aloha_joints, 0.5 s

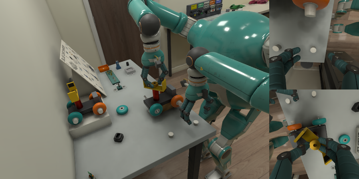R joints 142 46 -96 101 120 -78 88, 433 -3 151, 0 0 -100, 99 -17 0, 19, tips 0 -18 144, 12 18 146, -12 18 146. L joints 97 66 -61 136 95 -97 92, 348 160 48, 0 7 -100, -100 1 0, 72, tips 0 45 145, 12 -44 147, -12 -44 146. Torso joints 412. Base. Camera 679 493 489, -24 -80 -54, -91 38 -16
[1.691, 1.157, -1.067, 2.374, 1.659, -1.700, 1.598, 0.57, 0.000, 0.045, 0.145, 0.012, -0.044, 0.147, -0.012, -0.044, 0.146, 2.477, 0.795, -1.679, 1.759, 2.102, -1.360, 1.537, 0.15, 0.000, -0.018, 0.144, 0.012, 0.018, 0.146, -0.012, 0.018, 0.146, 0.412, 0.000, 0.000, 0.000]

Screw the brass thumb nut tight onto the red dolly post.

[1.691, 1.156, -1.068, 2.373, 1.658, -1.700, 1.597, 0.57, 0.000, 0.045, 0.145, 0.012, -0.045, 0.147, -0.012, -0.045, 0.146, 2.615, 0.763, -1.870, 1.747, 2.225, -1.237, 2.506, 0.03, 0.000, -0.005, 0.139, 0.012, 0.008, 0.142, -0.012, 0.007, 0.142, 0.412, 0.000, 0.000, 0.000]
